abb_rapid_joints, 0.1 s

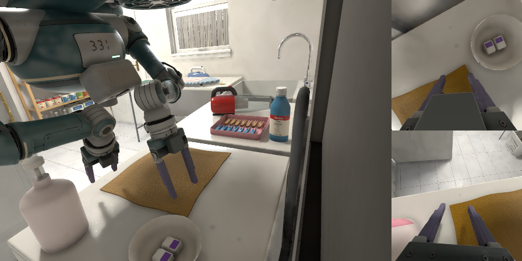R joints 48 39 -94 122 -101 73 -83, 83 -67 911, -51 21 -83, 30 95 5, 56. L joints 44 -3 -67 80 28 -94 47, 343 -38 917, 23 -1 -97, -33 -94 -7, 56. Torso joints 663. Camera 600 -380 1238, -47 79 -39, 87 48 -10
T_ROB_R: MoveAbsJ [48.2,39.1,-94.2,121.9,-101.0,73.3,-83.5], vmax, fine, tool0;
T_ROB_R: g_MoveTo 56.0;
T_ROB_L: MoveAbsJ [44.4,-2.5,-67.4,80.2,27.9,-94.4,47.5], vmax, fine, tool0;
T_ROB_L: g_MoveTo 56.1;
Set_torso [663.4];

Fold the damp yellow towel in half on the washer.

T_ROB_R: MoveAbsJ [48.1,39.1,-94.2,121.9,-101.0,73.2,-83.5], vmax, fine, tool0;
T_ROB_L: MoveAbsJ [44.9,-6.9,-67.9,73.9,28.6,-92.3,45.6], vmax, fine, tool0;
